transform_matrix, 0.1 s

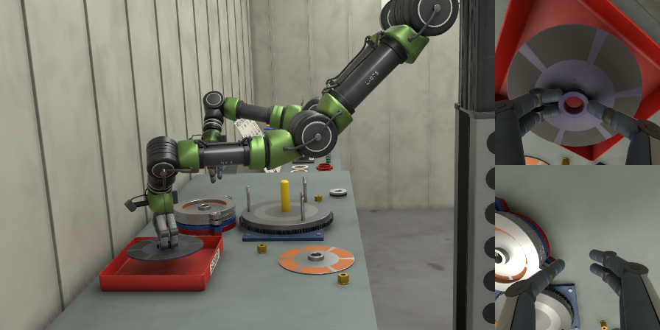R 680 -172 111, 0 4 -100, 0 -100 -4, 36, tips 0 -28 146, 12 26 147, -12 26 147. L 706 342 58, -2 5 -100, 50 -87 -5, 30, tips 0 20 128, 12 -27 131, -12 -27 131. Base. Camera 301 1611 519, 15 -97 -20, -99 -14 -6
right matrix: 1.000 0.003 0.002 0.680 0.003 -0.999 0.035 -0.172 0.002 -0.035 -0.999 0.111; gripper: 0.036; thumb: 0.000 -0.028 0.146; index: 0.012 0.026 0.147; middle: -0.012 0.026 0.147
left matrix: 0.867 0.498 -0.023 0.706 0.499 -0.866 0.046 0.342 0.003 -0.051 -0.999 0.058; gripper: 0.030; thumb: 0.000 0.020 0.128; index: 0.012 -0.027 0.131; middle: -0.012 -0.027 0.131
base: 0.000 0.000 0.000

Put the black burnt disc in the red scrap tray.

right matrix: 1.000 0.003 0.002 0.679 0.003 -0.999 0.036 -0.172 0.002 -0.036 -0.999 0.111; gripper: 0.037; index: 0.012 0.027 0.147; middle: -0.012 0.027 0.147
left matrix: 0.866 0.499 -0.023 0.706 0.499 -0.865 0.047 0.341 0.004 -0.052 -0.999 0.028; gripper: 0.015; thumb: 0.000 0.003 0.119; index: 0.012 -0.007 0.120; middle: -0.012 -0.007 0.119
